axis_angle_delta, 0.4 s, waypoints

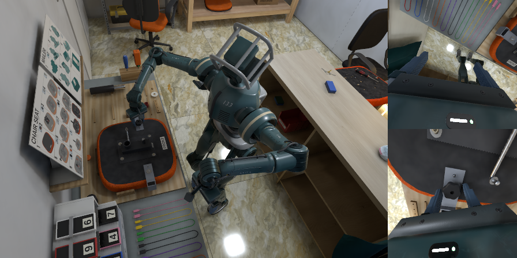R 443 -307 114, 0 0 -100, 99 15 0, 50. L 449 366 385, 0 0 -100, 0 -100 0, 110. Base. Camera 732 640 1277, -37 -50 -78, -85 52 7

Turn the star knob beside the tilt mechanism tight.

right position: 0.0 0.0 0.0; rotation: 0.00 -0.01 1.00 51.9
left position: 0.0 0.0 0.0
base: 0.0 0.0 0.0
